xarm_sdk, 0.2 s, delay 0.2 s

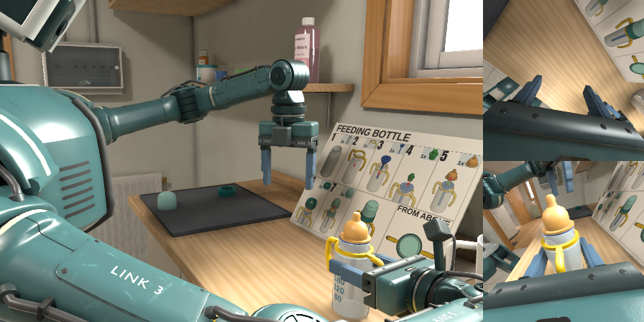R 533 -52 965, -30 95 -9, 95 30 1, 59. L 490 142 1055, 1 -1 -100, 76 -65 2, 80. Base. Camera 230 -571 1244, 22 96 -19, 97 -22 0
right.set_servo_cartesian([533.0, -52.4, 964.6, 176.3, -84.8, 111.1])
right.set_gripper_position(456)
left.set_servo_cartesian([490.1, 142.1, 1054.5, 179.1, -0.1, 49.1])
left.set_gripper_position(622)
base.move(0.0, 0.0, 0.0)

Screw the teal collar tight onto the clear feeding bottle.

right.set_servo_cartesian([533.0, -52.2, 964.4, 175.6, -84.8, 111.8])
right.set_gripper_position(358)
left.set_servo_cartesian([464.9, 253.3, 1028.3, 179.2, 0.0, 62.2])
base.move(-0.2, -0.1, 0.0)
